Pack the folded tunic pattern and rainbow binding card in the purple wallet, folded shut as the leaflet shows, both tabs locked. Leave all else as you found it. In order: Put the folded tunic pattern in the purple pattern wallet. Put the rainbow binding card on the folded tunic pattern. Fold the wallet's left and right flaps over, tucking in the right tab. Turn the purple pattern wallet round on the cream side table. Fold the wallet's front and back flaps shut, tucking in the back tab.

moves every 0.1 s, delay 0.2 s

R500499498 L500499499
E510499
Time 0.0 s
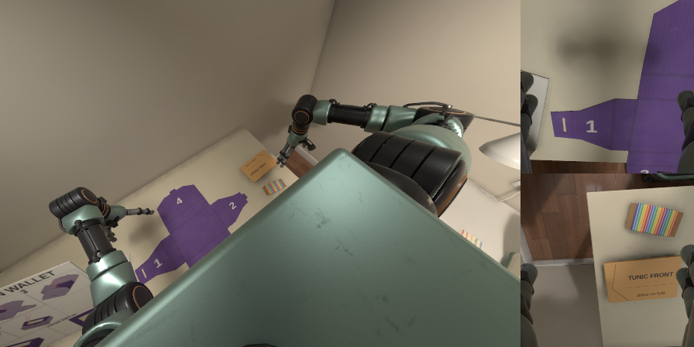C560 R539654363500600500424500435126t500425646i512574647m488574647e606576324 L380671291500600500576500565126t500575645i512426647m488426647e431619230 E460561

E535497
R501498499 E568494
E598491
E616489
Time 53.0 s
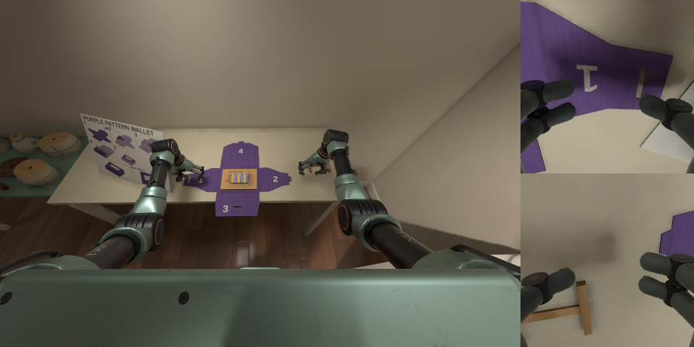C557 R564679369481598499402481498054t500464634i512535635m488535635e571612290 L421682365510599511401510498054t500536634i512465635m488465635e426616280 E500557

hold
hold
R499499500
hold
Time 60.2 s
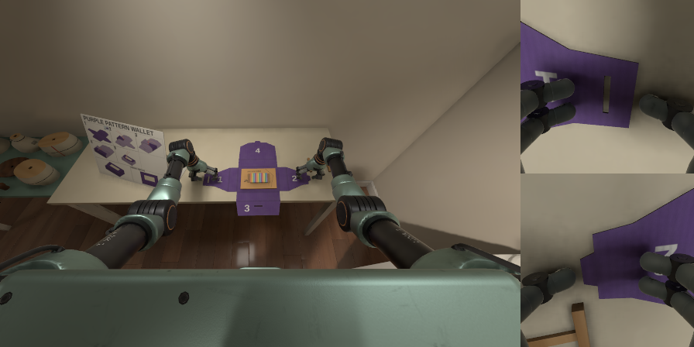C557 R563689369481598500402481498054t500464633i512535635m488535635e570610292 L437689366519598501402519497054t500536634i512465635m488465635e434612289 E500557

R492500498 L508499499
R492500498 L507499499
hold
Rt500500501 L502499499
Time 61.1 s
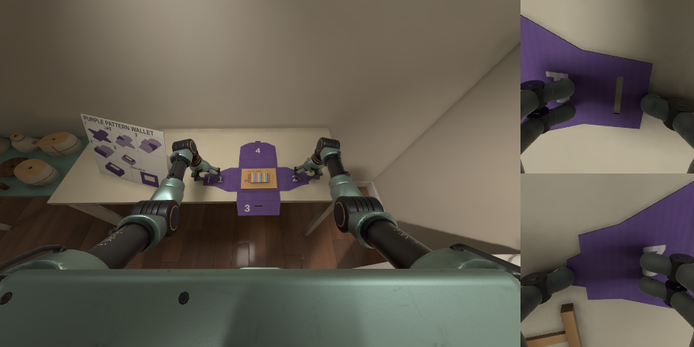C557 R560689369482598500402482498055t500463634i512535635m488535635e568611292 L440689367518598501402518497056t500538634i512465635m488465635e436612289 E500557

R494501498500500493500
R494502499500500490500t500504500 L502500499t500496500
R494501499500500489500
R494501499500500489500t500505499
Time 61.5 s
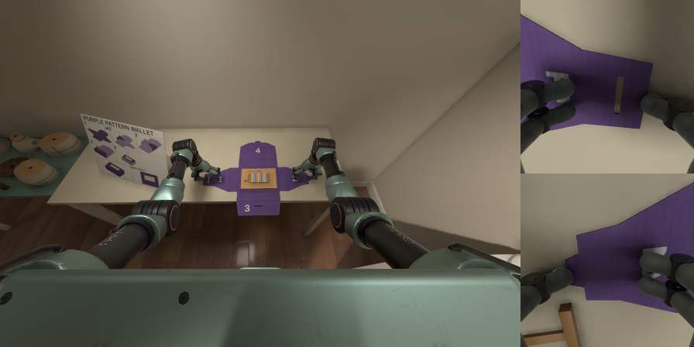C557 R559689369490599500401490498057t500461635i512535635m488535635e566611292 L440689367518598501402518497056t500538634i512465635m488465635e436612289 E500557

R495500499500500490500t500506498 Lt500495499
R495499499500500492500t500507498
R496499498500500494500t500508497
R496499498t500509497 L502500499t500495499
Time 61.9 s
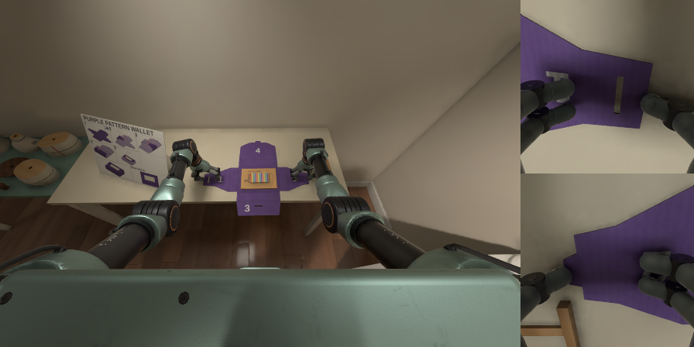C557 R559690369505600500400505498058t500460635i512535635m488535635e560611292 L440689367518598501402518497056t500538634i512465635m488465635e436612289 E500557

R496499499500500500500 L501500499
R496498499500500504500t500509497 Lt500495499
R496496498500500509500t500509497 L501500499t500494499
R496494498500500513500t500509497
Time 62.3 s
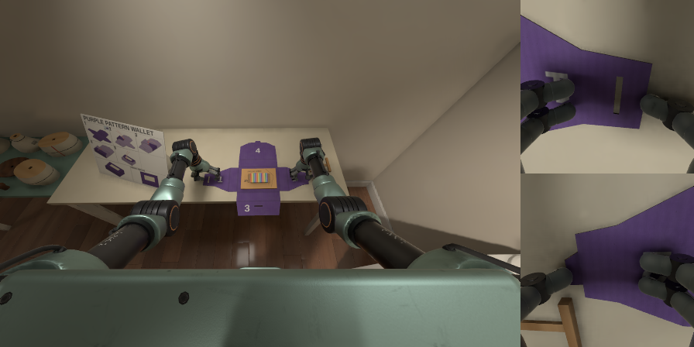C557 R559689369509600500400509498057t500461634i512535635m488535635e558611292 L440689367518598501402518497055t500537634i512465635m488465635e436612289 E500557

R498492498500499515500t500509497
R502491498499499515500t500507499
R511490499500500512500t500498501 Lt500501500
R515493499500500509500t500494502
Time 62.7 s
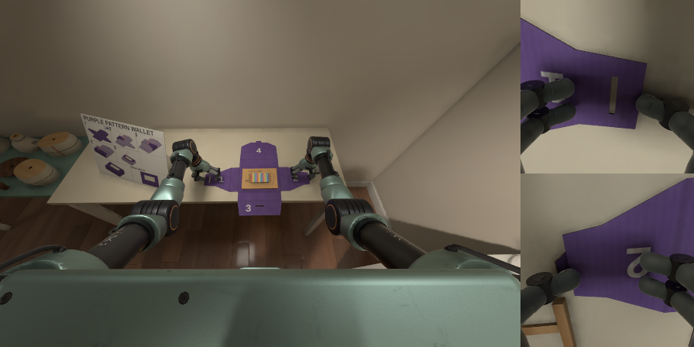C557 R558686369491600500400491498048t500470631i512535635m488535635e563612291 L440689366519598501402519497051t500533633i512465635m488465635e436612289 E500557

R518499499t500494502 Lt500503500
R516504499
R508509499 Lt500502500
R501510499
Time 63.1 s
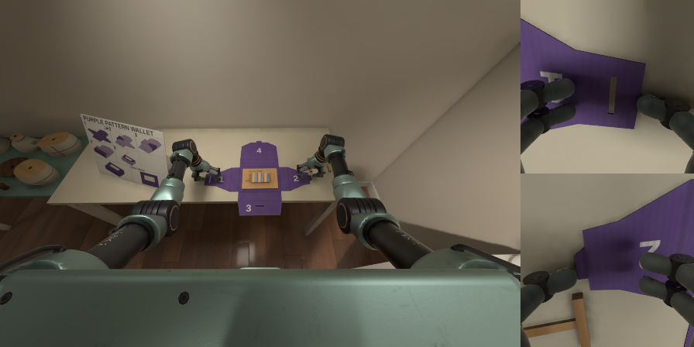C557 R563685369481598499402481498053t500465633i512535635m488535635e570611291 L440689366519598501402519497053t500535633i512465635m488465635e436612289 E500557

R493506499
R490503498 Lt500501501
R490500498
R491499498
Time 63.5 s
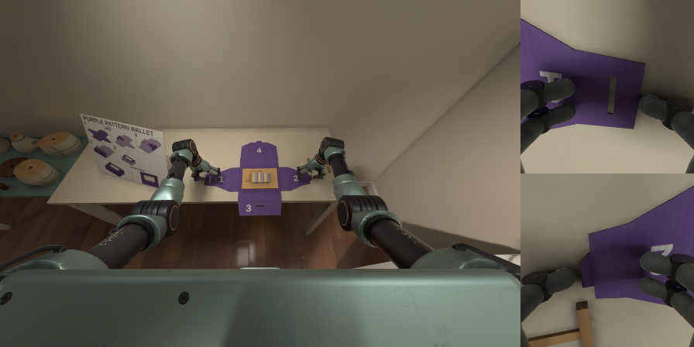C557 R563689369481598499402481498054t500464634i512535635m488535635e570610292 L440689366519598501402519497054t500536633i512465635m488465635e436612288 E500557

R491499499
R491499499
R491499499
R492499499t500502499
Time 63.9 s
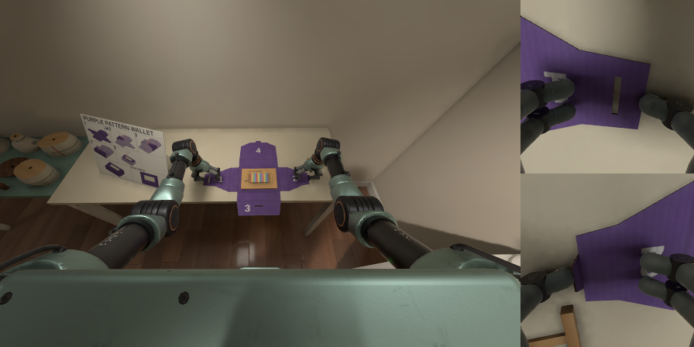C557 R559689369481598499402481498055t500463634i512535635m488535635e568611292 L440689366518598501402518497054t500536634i512465635m488465635e436612289 E500557

hold
hold
hold
Rt500503500
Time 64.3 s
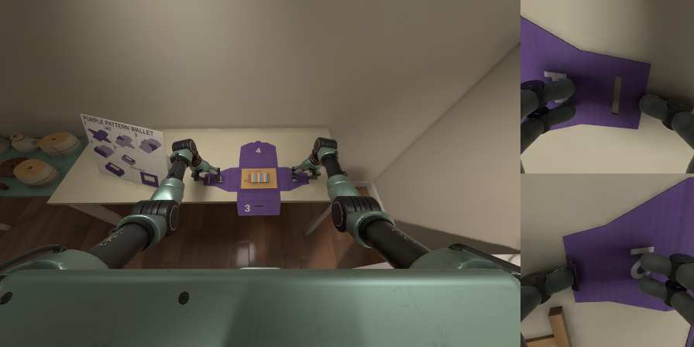C557 R557689369481598499402481498055t500463633i512535635m488535635e567611292 L440689366518598501402518497054t500536634i512465635m488465635e436612289 E500557

hold
R502499499
R506499499
R508498499t500502501
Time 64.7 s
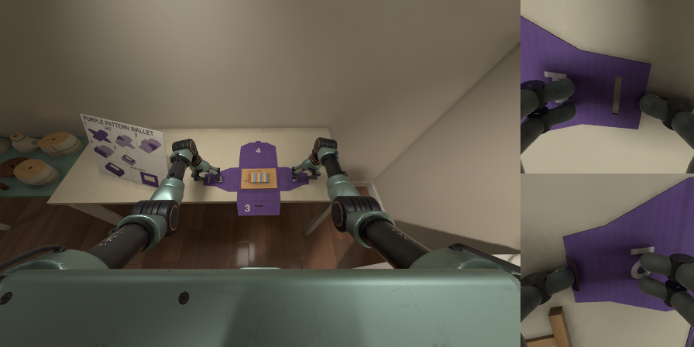C557 R557689369481598499402481498055t500463633i512535635m488535635e567611292 L440689366518598501402518497055t500537634i512465635m488465635e436612289 E500557

R509497499
R506496499
R501495499t500499500
R495495499
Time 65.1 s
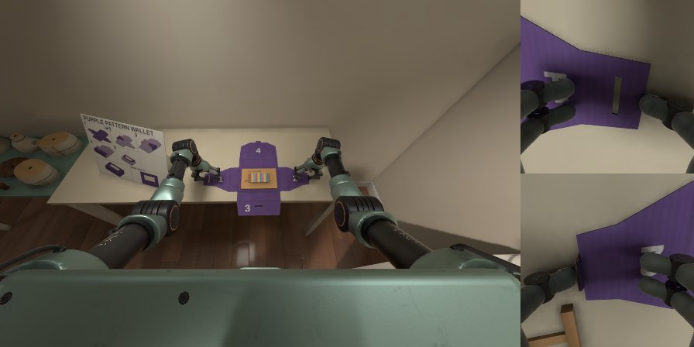C557 R561688369481598499402481498053t500465634i512535635m488535635e568611292 L440689366518598501402518497054t500536634i512465635m488465635e436612289 E500557

R492497498
R491498498t500499500
R492499499
R493500499
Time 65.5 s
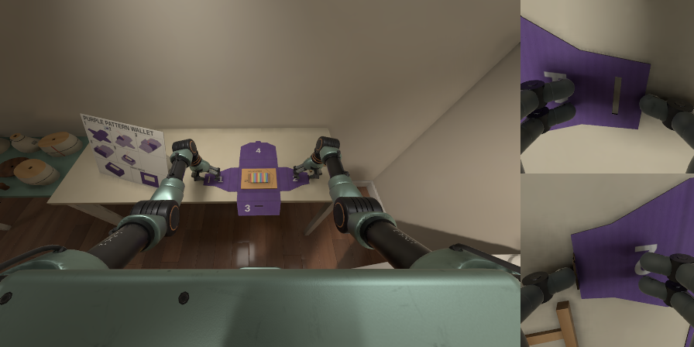C557 R559687369481598499402481498054t500464634i512535635m488535635e568611292 L440689366518598501402518497054t500536634i512465635m488465635e436612289 E500557

R494500499 Lt500499500
R495501499
R495502499t500503499
Rt500504499
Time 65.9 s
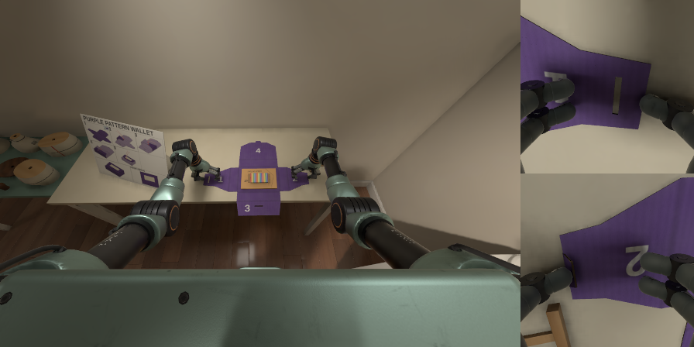C557 R556688369481598499402481498057t500461634i512535635m488535635e566611292 L440689366518598501402518497055t500537634i512465635m488465635e436612289 E500557

R497502499500500501500t500505499
hold
hold
R500497498t500501501
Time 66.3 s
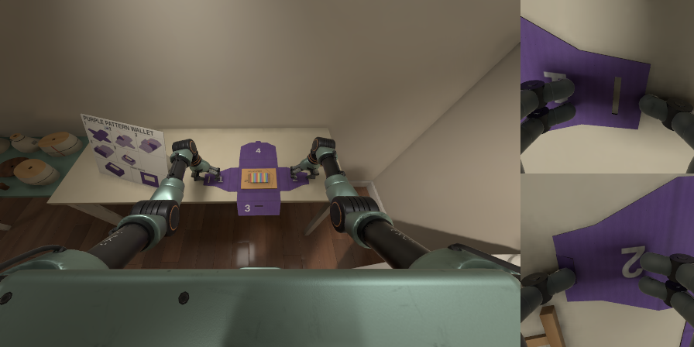C557 R556688369481598499402481498054t500464633i512535635m488535635e566611292 L440689366518598501402518497054t500536634i512465635m488465635e436612289 E500557

R501493498
R502490499t500500501
R504490499
R508494499t500499500
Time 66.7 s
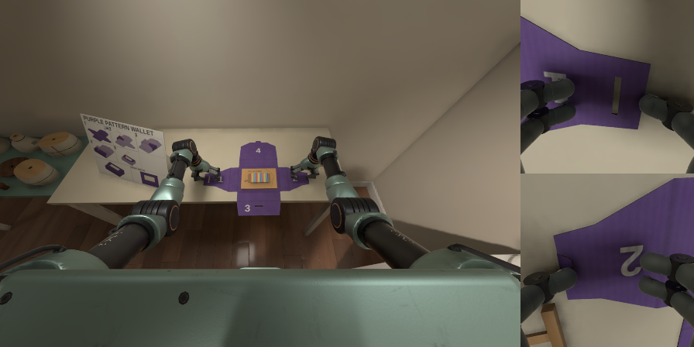C557 R556687369481598500402481498053t500465634i512535635m488535635e566611291 L440689366518598501402518497054t500536634i512465635m488465635e436612289 E500557

R511498499
R511503499t500499500 Lt500499500
R509507499t500499500
R503509499
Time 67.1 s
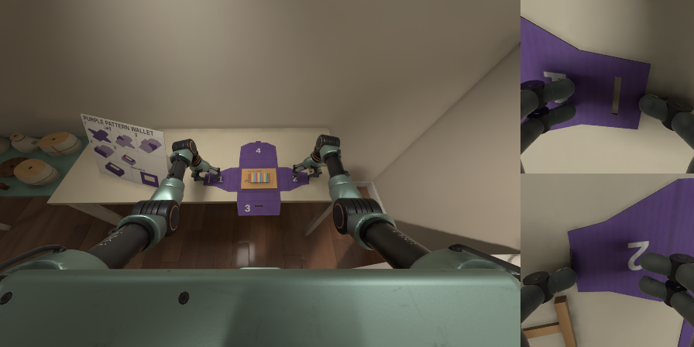C557 R559685369481598500402481498053t500465634i512535635m488535635e568612291 L440689366518598501402518497054t500536634i512465635m488465635e436612289 E500557

R498508499
R493504499
R491500499
R492500498
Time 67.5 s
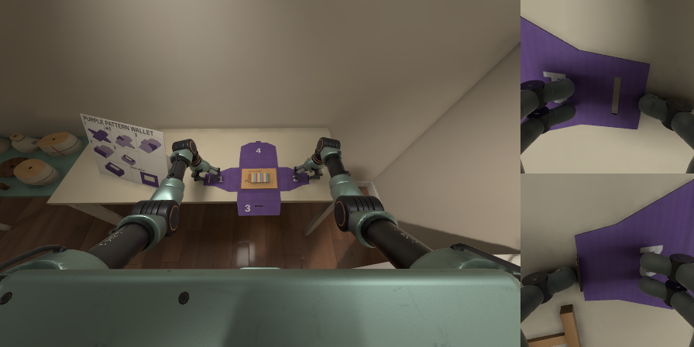C557 R560689369481598499402481498054t500464634i512535635m488535635e568610292 L440689366518598501402518497054t500536633i512465635m488465635e436612289 E500557

hold
hold
R496500498 L502499499
R493499498 L504498499
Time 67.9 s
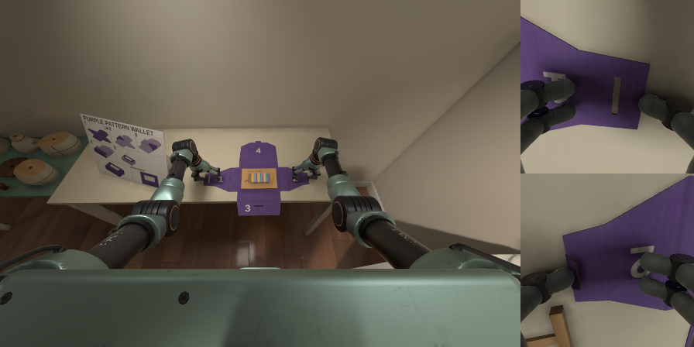C557 R558689369481598500402481498055t500463634i512535635m488535635e567611292 L440689366519598501402519497054t500536633i512465635m488465635e436612289 E500557

R493496498 L505494499
R494492498t500504500 L504489499
R495485498t500506500 L504482499t500496499
R495481498t500507499 L505477498t500495499
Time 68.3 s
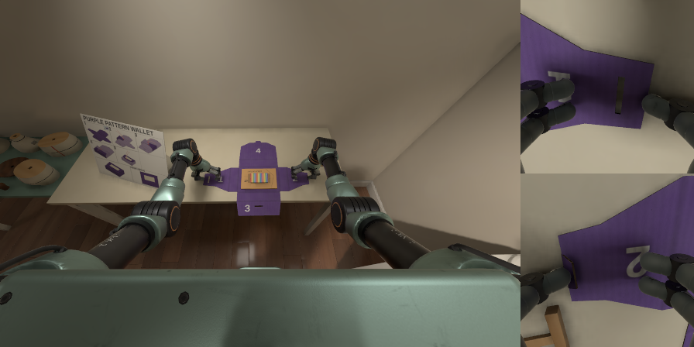C557 R556688369481598499402481498059t500459635i512535635m488535635e566611292 L441687366518598501402518497057t500539634i512465635m488465635e436612288 E500557

R494481498t500508498 L506477498t500494498
R493483499t500509498 L508479499t500493498
R492484499t500509498 L509481499t500493498
R491486499t500509498 L510482499t500492498
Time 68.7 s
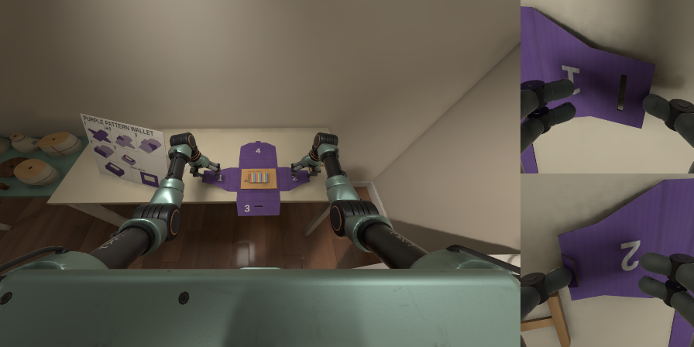C557 R555681369481598500402481498058t500460635i512535635m488535635e566613290 L442679366518598501402518497057t500539634i512465635m488465635e436614287 E500557

R489486499t500510497 L513483499
R488486499 L515483500t500492498
R486485499 L517482500t500492499
R484486499t500509498 L519482500
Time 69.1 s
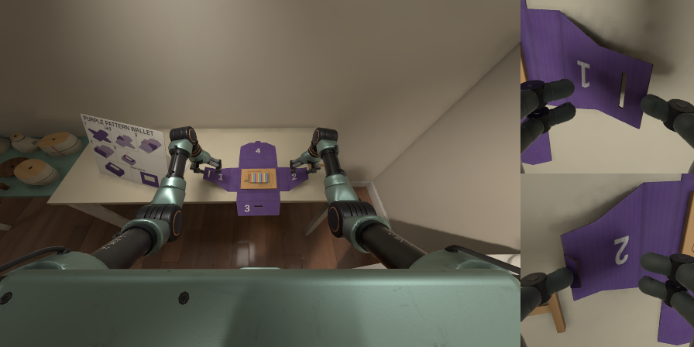C557 R553675369482598500402482498056t500462634i512535635m488535635e564613290 L445671367518598501402518497056t500538633i512465635m488465635e438614286 E500557

R481487499 L522483500
R486486499t500503500 L518482500t500501501
R501484498500500501500t500496501 L501483498500501498500t500505501
R518488498500500502500t500493502 L480489497t500505501
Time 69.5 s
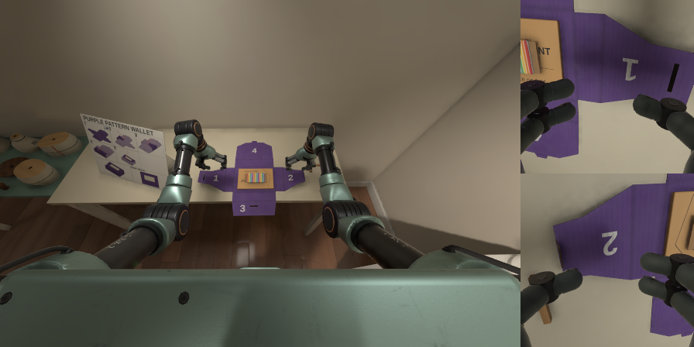C557 R546669369481598499402481498047t500471632i512535635m488535635e561613289 L453664367519598501402519497048t500530632i512465635m488465635e443614286 E500557

R527502499 L468505498
R526518499 L469523499500500499500
R522530499500500501500 L473535499500500498500
R518532500500500502500 L478536499
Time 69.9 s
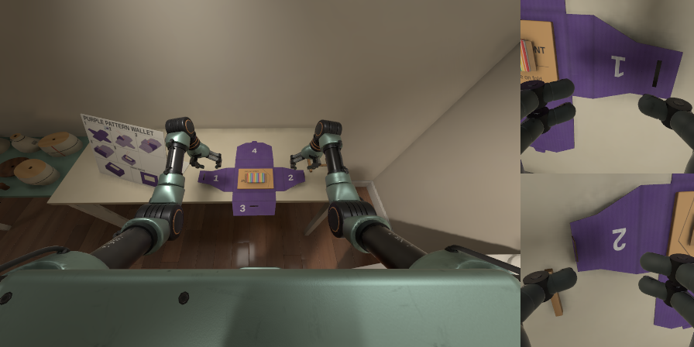C557 R553668369479598499402479498053t500465634i512535635m488535635e564613290 L445663366520598500402520498053t500535634i512465635m488465635e438614287 E500557

R510519499 L488523499
R504505499
L500499498
hold
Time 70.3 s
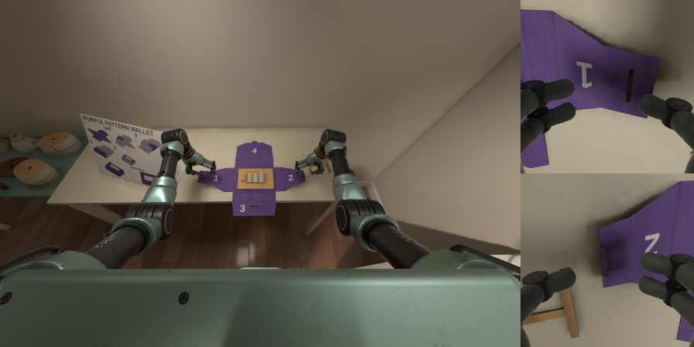C557 R559678369477597499403477498054t500464634i512535635m488535635e570612290 L438676366522598500402522498054t500536634i512465635m488465635e433613286 E500557

hold
hold
R499499500 L500499499500499499500
hold
L500499499500500500500
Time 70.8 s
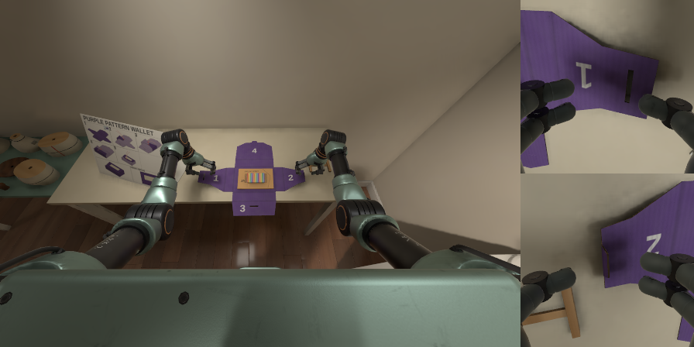C557 R560678369477597499403477498054t500464634i512535635m488535635e570612290 L438675366522598500402522498054t500536634i512465635m488465635e433613286 E500557

hold
hold
R490507499500500499500 L493509499500500501500
R480514499500500498500 L487517499500500502500
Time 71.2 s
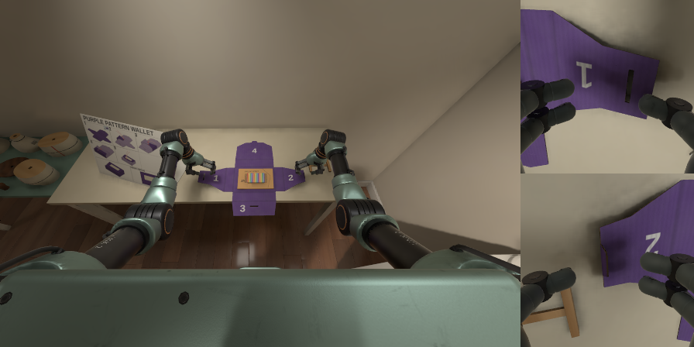C557 R559678369477597499403477498054t500464634i512535635m488535635e570612290 L438675366522597500403522498054t500536634i512465635m488465635e432613286 E500557

R479511499 L493515499
R485504498 L504505499
R491496498501500499500 L509494498501500501500
R493489498501500499500t500501499 L510486498501500502500
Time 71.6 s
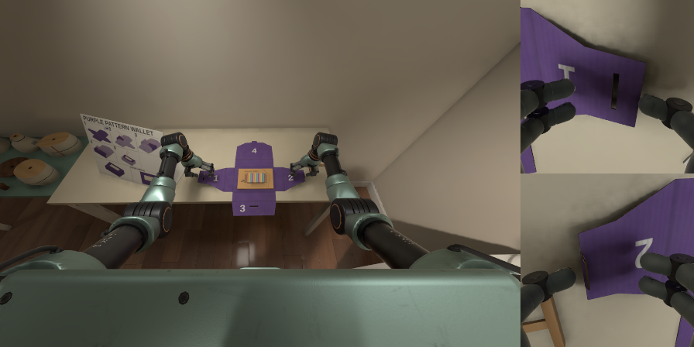C557 R553683369479598499402479498054t500464634i512535635m488535635e565612291 L435681366521598500402521498054t500536634i512465635m488465635e432612287 E500557

R492485498500500498500 L512481498500500502500
R490483498500500498500 L513479499500500502500
R488483499500500497500t500502500 L515479499500500503500
R486483499500500497500t500503500 L517479499499500503500t500496499
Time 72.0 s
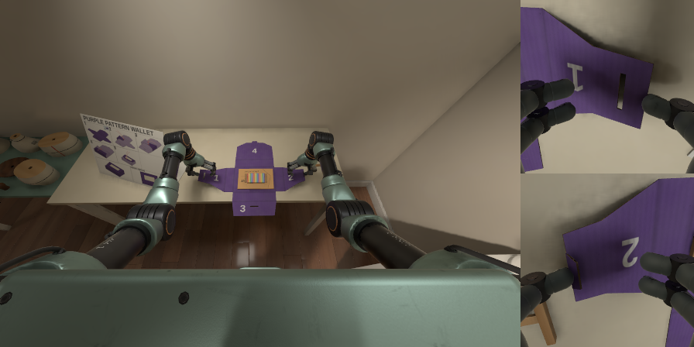C557 R550679369481598500402481498056t500462633i512535635m488535635e562613290 L438676366518598501402518498057t500539634i512465635m488465635e434614286 E500557

R484483499500500497500 L520479499499500502500t500495499
R484485498500500498500t500504500 L521481499500500502500
R482487498500500498500 L523484499500500503500
R485488498t500504500 L520486499t500496500
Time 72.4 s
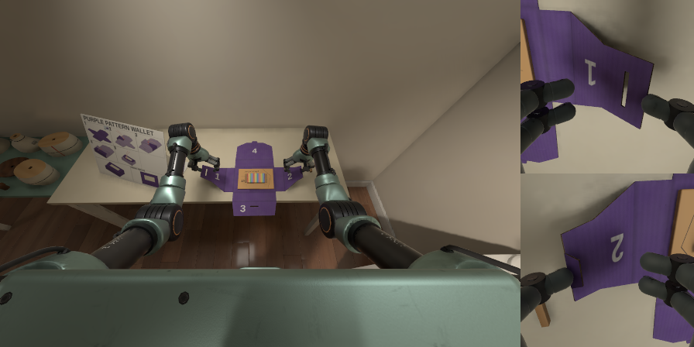C557 R545672369486599500401486498056t500462634i512535635m488535635e557613289 L444667367514599501401514497056t500538634i512465635m488465635e439614287 E500557

R502488499499500504500 L500488499500501495500
R521491499499500510500 L477492499500501490500
R529502500500500508500 L465505499500500492500
R528517499500500504500t500499500 L467521498500499496500t500502500
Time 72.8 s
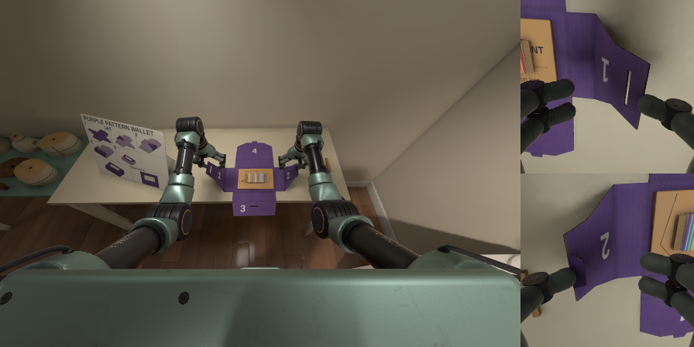C557 R541667369486599500401486498053t500465634i512535635m488535635e554612289 L449661367513599501401513498053t500535633i512465635m488465635e443614287 E500557

R523528499500500502500t500498500 L474533498500500498500
R519531499500500502500 L478536498500500498500
R510520499 L488523499
hold
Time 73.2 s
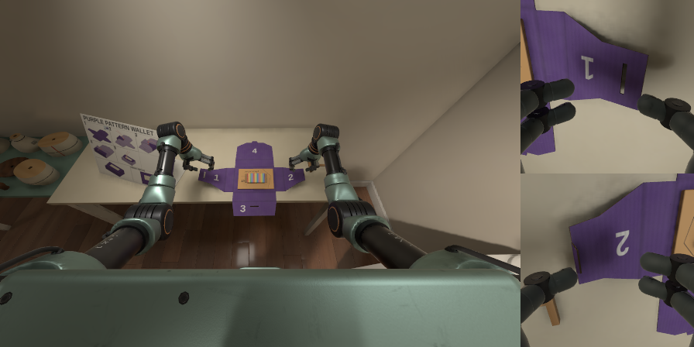C557 R552673369478598499402478498053t500465634i512535635m488535635e565613290 L436669366521598500402521498053t500535633i512465635m488465635e432613286 E500557

hold
L500499498
hold
R500501499t500498503i500504505m500504505 L501500499t500503503i500496505m500496505
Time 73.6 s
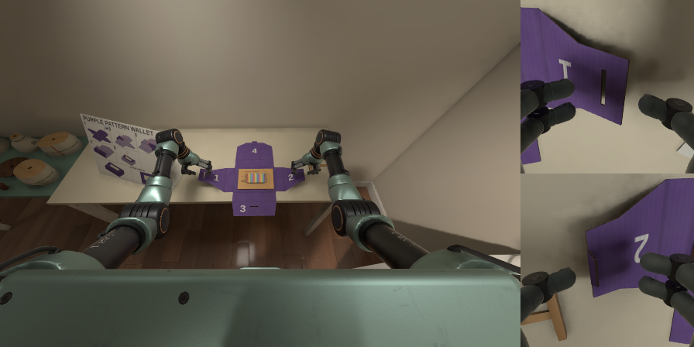C557 R555678369477597499403477498054t500464634i512535635m488535635e567612290 L433675366522597500403522498053t500535633i512465635m488465635e430612286 E500557

R498508499500500503500t500490512i500510512m500510512 L504505499500500497500t500512512i500489512m500489512
R495514499500500506500 L507510499500500494500t500517511i500483510m500483510
R488509499500500509500i500505506m500505506 L513507499501500491500t500515507i500488505m500488505
R480499499500500511500 L521498499501500489500i500491502m500491502
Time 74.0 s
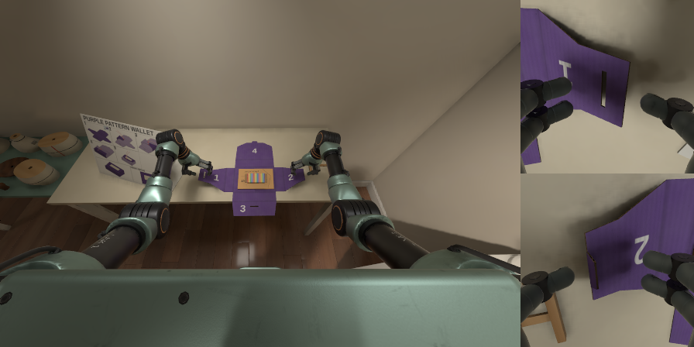C557 R554680369476597499403476498063t500461638i512540641m488540641e567612290 L434676366524597500403524498064t500540638i512459641m488459641e430612287 E500557

R472487498500500513500 L529487499500500487500
R467479498500500514500 L536477499500500486500t500503500
R472478498500500514500t500499500 L534476499501500486500
R480480498500500514500 L528481499500500486500
